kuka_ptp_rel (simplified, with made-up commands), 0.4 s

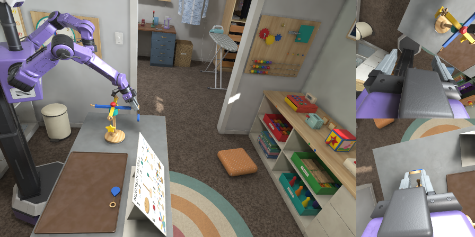R joints 138 21 8 95 -56 -32 73, 626 -314 255, 45 -18 -87, -39 -92 -1, 29. L joints 132 2 77 79 97 110 -144, 418 -50 453, 0 0 -100, 0 -100 0, 94. Torso joints 816. Base. Camera 230 -1433 992, 45 70 -56, 88 -47 12

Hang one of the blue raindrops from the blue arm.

R: PTP_REL {A1 0.52, A2 0.22, A3 -0.32, A4 0.52, A5 -0.15, A6 0.13, A7 -0.09}
R: GRIP(0.1)
L: PTP_REL {A1 0.03, A2 0.08, A3 0.03, A4 0.11, A5 0.01, A6 -0.02, A7 0.05}
